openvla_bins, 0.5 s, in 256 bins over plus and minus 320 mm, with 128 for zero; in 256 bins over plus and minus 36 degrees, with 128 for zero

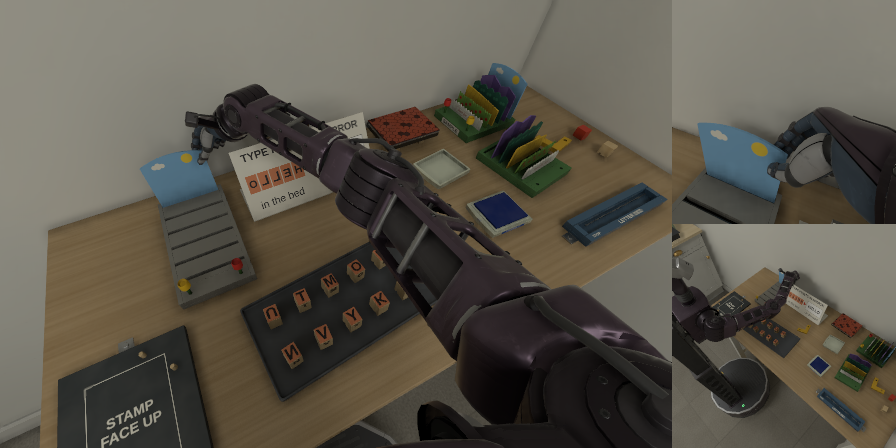R -276 -140 661, -50 66 56, -42 -75 51, 13, tips 13 27 105, 20 52 106, 6 52 105, -9 34 55, -18 33 50. Base. Camera 553, 0 -61 -79

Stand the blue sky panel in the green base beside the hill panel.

129 132 126 128 128 128 39 128 128 128 128 128 128 128 128 128 128 128 128 128 128 128 128 128 128
